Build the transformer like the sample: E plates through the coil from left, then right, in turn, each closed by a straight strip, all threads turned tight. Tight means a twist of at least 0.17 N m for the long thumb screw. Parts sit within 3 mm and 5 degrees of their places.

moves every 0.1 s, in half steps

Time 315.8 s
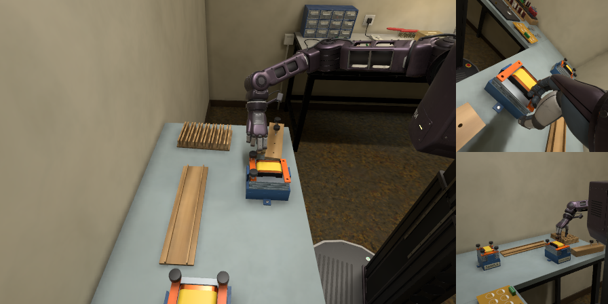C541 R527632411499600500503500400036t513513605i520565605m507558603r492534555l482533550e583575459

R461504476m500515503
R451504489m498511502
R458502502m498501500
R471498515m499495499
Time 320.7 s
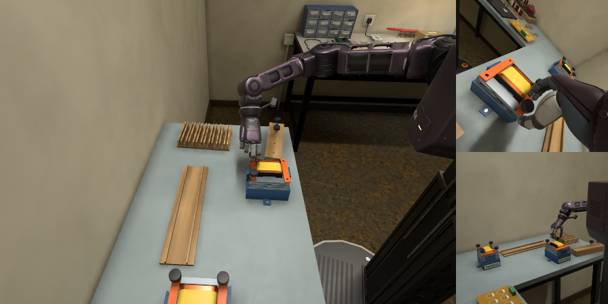C541 R522633405500600500503500400040t513513605i520566605m505566605r492534555l482533550e579576453

hold
R502486498t500502500i500499500m500499500
R502474498t500508499i500496500m500496499r500500499l500500499e496480504
R502468498t500504500i500498500m500498500r499500500l501500500
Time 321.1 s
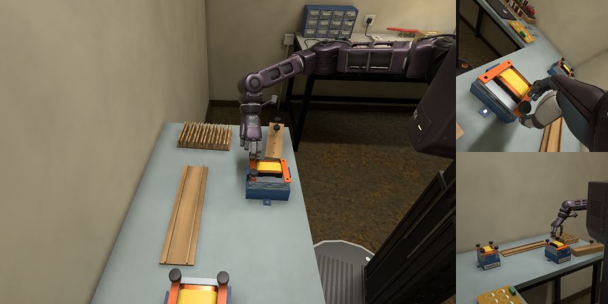C541 R522630405500600500503500400034t513517604i520563605m505563605r492534555l482533549e579575453

R502472496t500499500i500501500m500501500l500500501
R502482498i500502500r500500501l500500501
Rm500501500
R500498498
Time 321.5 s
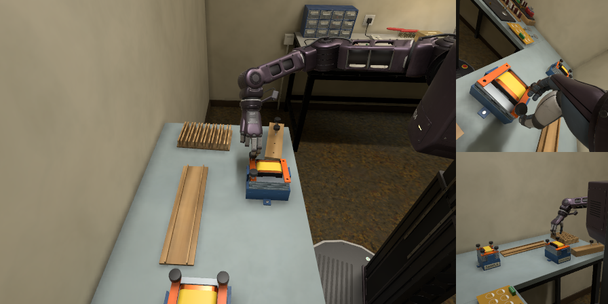C541 R522627405500600500503500400038t513514604i520565605m505565605r492534556l482533550e579572454

hold
R502498496
R509494509500504500500
R519486530500514500500
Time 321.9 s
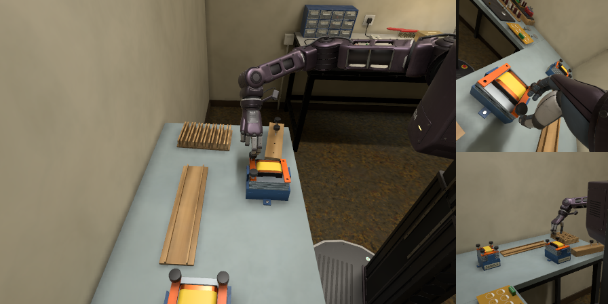C541 R523626407500600500501500400038t513514604i520565605m505565605r492534556l482533550e579572455

R532480555500524500500
R544476576500532500500e565474586
R552480589500538500500
R556486593500542500500
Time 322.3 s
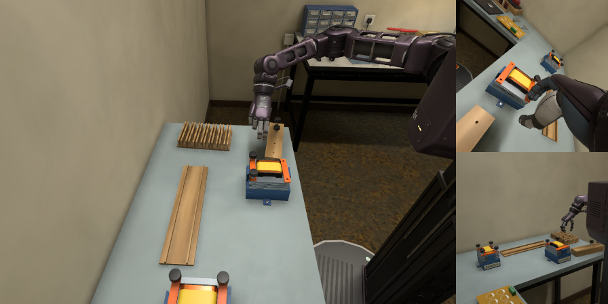C541 R531622422499600500478500402038t513514604i520565605m505565605r492534556l482533550e591568470

R554492591500542500500
R554496591500542500500
R554504591500540498500e594486554
R554514591500538498500
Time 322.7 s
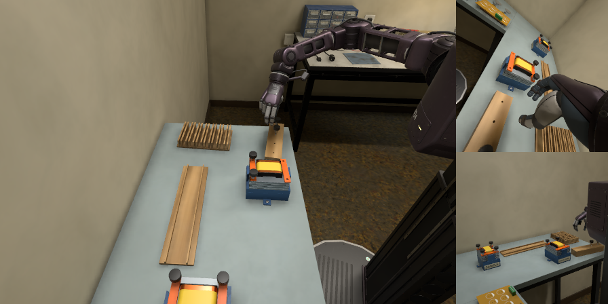C541 R542622441500600500452500412038t513514604i520565605m505565605r492534556l482533550e610566484

R549526585500532500500
R544540576500524500500
R532548555500516500500
R517554532
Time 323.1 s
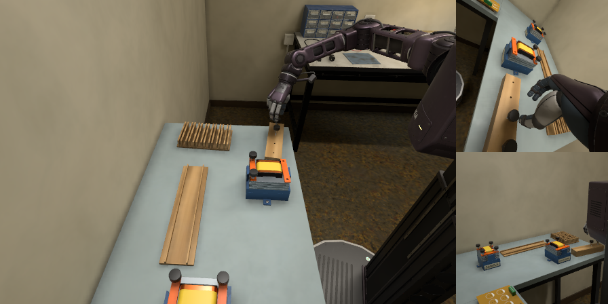C541 R549629454499600500439499421038t513514604i520565605m505565605r492534556l482533550e623568489

R507546511502504500500
hold
R500506498
hold
hold
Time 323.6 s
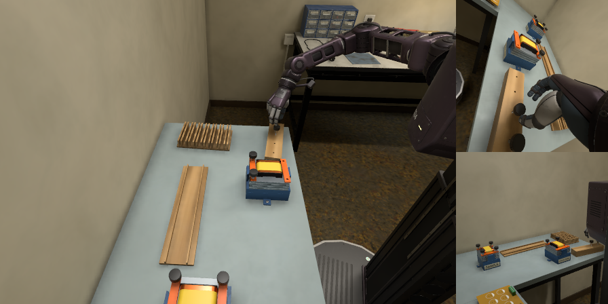C541 R550635456500600500438500422038t513514604i520565605m505565605r492534556l482533550e624570489

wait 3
R502516496
R501532494
R501542494498500498500
R502536496e489512495
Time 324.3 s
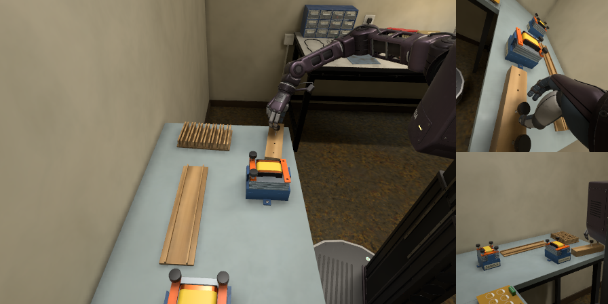C541 R550639455500600500438500422038t513514604i520565605m505565605r492534556l482533550e623573488

R502522498500500500500
hold
hold
R500500498t500505500i500495500m500496500
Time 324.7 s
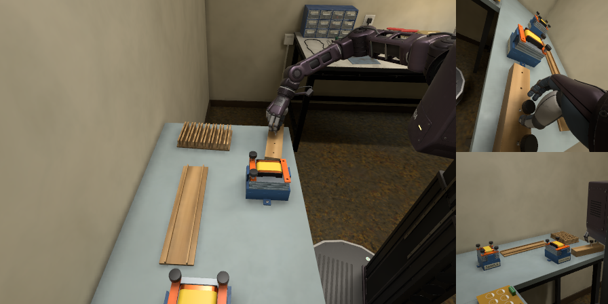C541 R550643455500600500438500422038t513514604i520565605m505565605r492534556l482533550e622573488

hold
Rt500505500i500495500m500496500
R502500498t500504500i500496500m500496500
Rt500504500i500496500m500496500
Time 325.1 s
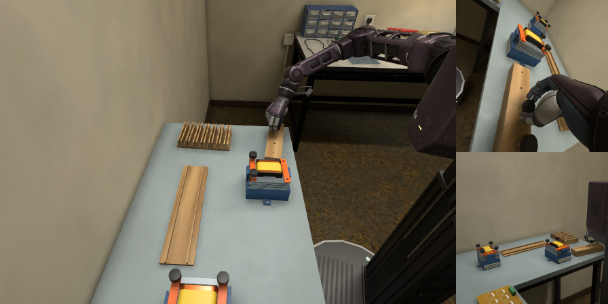C541 R550643455500600500438500422027t513520605i520559605m505560605r492534556l482533550e622574488

Rt500504500i500496500m500496500
Rt500504500i500496500m500496500
Rt500504500i500496500m500496500
Rt500501500i500499500m501500500
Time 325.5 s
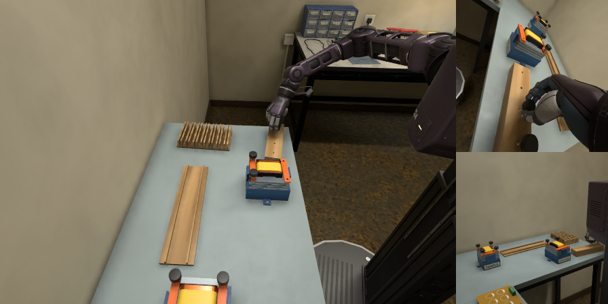C541 R550643455500600500438500422020t513523605i520555605m505556605r492534556l482533550e622574488

Rt500506498i499498499m500498499r500500499l500500499
Rt501511496i499496498m500496498r500500497l500500498
Rt501514496i499494498m499494498l501500498
Rr500500497l501500498
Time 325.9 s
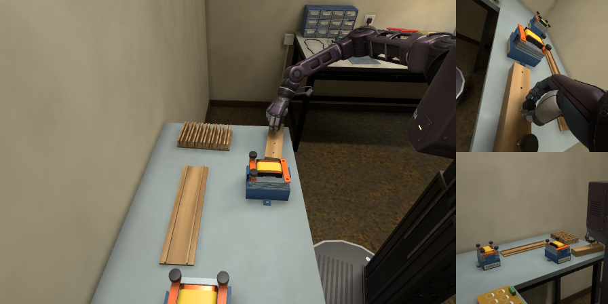C541 R550643455500600500438500422018t513524604i520555605m505556605r492534554l482533549e622574488

Rt501512497m500494498l501500498
Rr500500498
Rr500500498l500500498
hold
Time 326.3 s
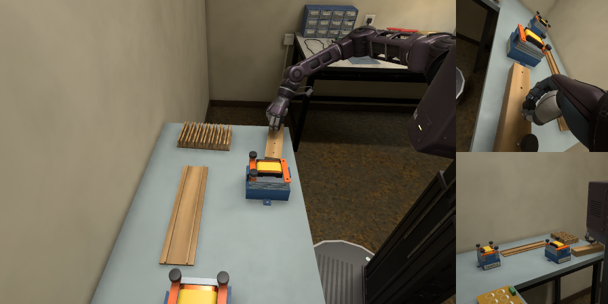C541 R550643455500600500438500422018t513525604i520555605m505556605r492533550l482533546e622574488

Rr500500498l500500498
R500494498
R500476498
R500452498r500501498l500501499
R502432498
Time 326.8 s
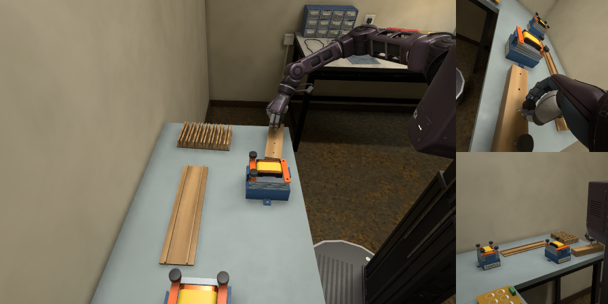C541 R550641455500600500438500422018t513525604i520555605m505556605r492533549l482533544e623572488

R502422496
R502404496
R500394498r499501499l500501499
R500398498e509456505
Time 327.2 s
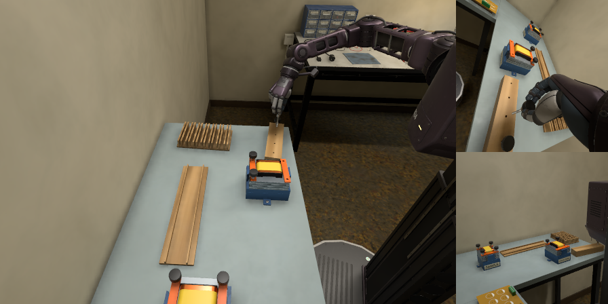C541 R550621455500600500438500422017t513525604i520553605m505556605r492534547l482534543e626565490

R502422498
R500454496t499507498i500499500r500501500
R500482496
Rr500501500
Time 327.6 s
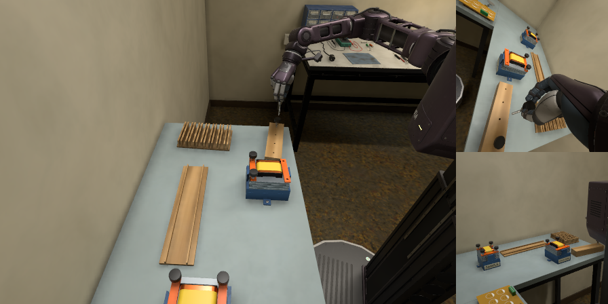C541 R550611455500600500438500422017t513525604i520552605m505556605r491535547l482535543e627560490

R500500498
hold
R500500482500494500500
R499500454500488500500
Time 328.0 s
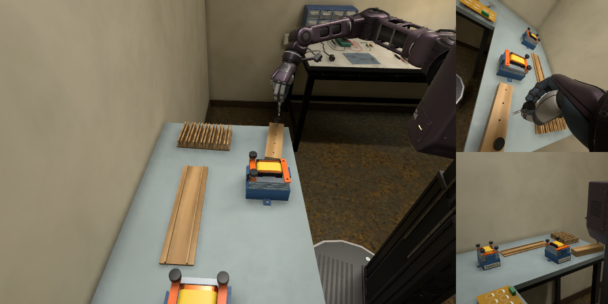C541 R550611454500600500440500420017t513525604i520552605m505556605r491536547l482535543e626560490

R498500422502480502500
R498500400502474502500
R496500388502470502500
R496500384500468502500e433496475
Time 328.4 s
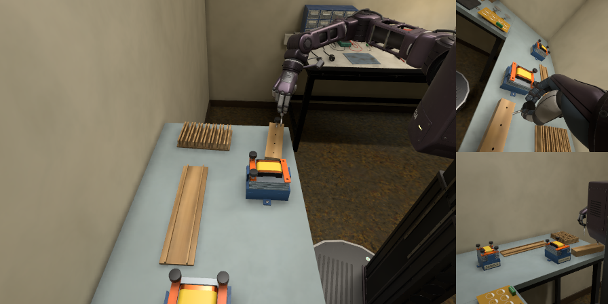C541 R550611437499600501452501412017t513525604i520552605m505556605r491536547l482535543e618561487

R496500384500468502500e428494467
R496500384500468502500e426496464
R498500386500468502500e427498455
R498500386500468502500
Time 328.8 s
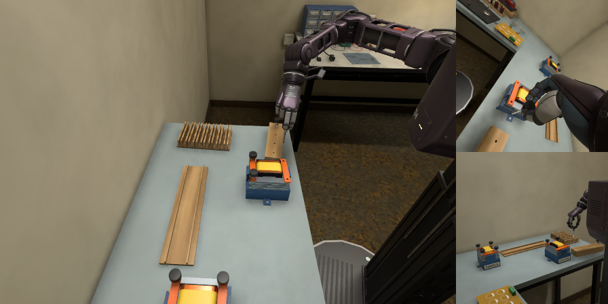C541 R548611412498600501476501403017t513525604i520552605m505556605r491536547l482535543e603560480

R498500386502468502500
R496500384500470502500
R497502392500472502500
R498508404500474502500e441506438
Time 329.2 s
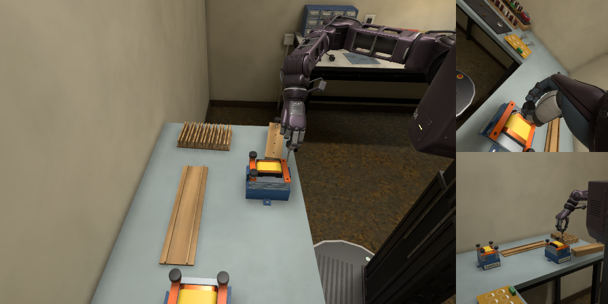C541 R548611393497600501494501400017t513525604i520552605m505556605r491536547l482535543e588561468

R499522430500480502500e459512450
R500538460e477518470
R502538484
R502524496
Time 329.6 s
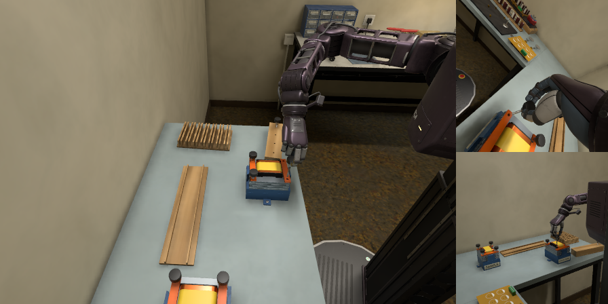C541 R547618383496600501503501400017t513525604i520552605m505556605r491536547l482535543e582563460

hold
R502500498500498500500t498507498i500501500
hold
hold
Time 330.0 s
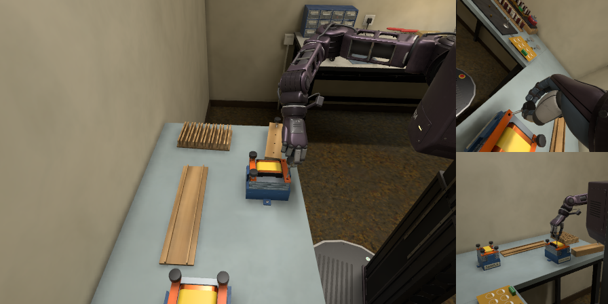C541 R547619383496600501503501400017t512525604i520553605m505556605r491536547l482535543e582564460

Rt500507498i499497499
hold
hold
R502506500500502500500t500508498m499493497
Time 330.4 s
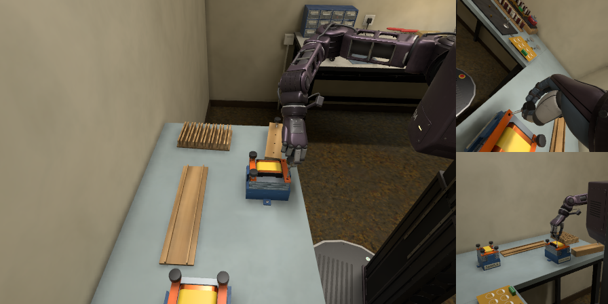C541 R547619383496600501503501400017t512524604i519552604m505556605r491536547l482535543e582564460

R504514502500502498500
R504518502
R502516500
hold
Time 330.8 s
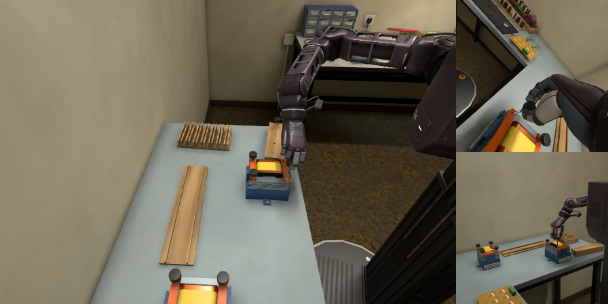C541 R548622384497600501503501400017t512524604i519552604m504556605r491536547l482535543e582566461

hold
hold
R500500496
R496502496
R496506496
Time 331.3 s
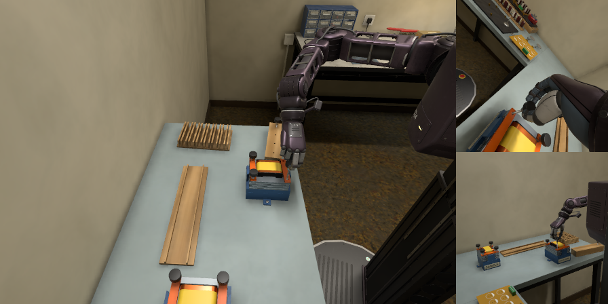C541 R547622384497600501503501400017t512524604i519552604m504556605r491536547l482535543e582567460

R500508498
R502506498
hold
hold
hold
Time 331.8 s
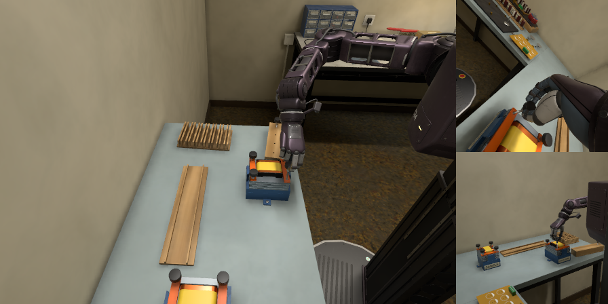C541 R547623384497600501503501400017t512524604i519552604m504556605r491536547l482535543e582567460

R500506498
R500514498
R502522498
R502524498
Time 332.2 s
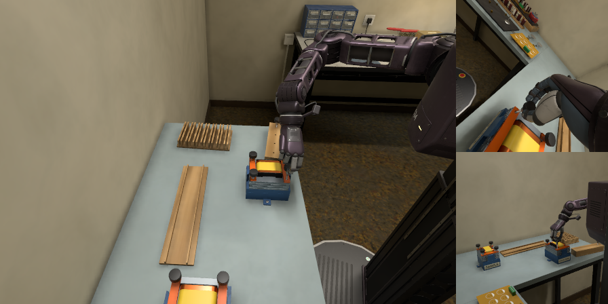C541 R547626384497600501503501400017t512524604i519552604m504556605r491536547l482535543e582569460

R502524498
R502522498
R502522498
R502522498502506500500
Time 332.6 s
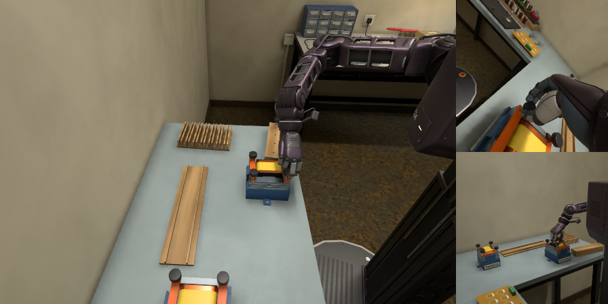C541 R547631384497600501502501400017t512524604i519552604m504556605r491536547l482535543e582572459

R500514498502536500500
R500506496502568502500
R501502494500588502500t499509498e518514520
R499502494500598500500t499510497e524560514
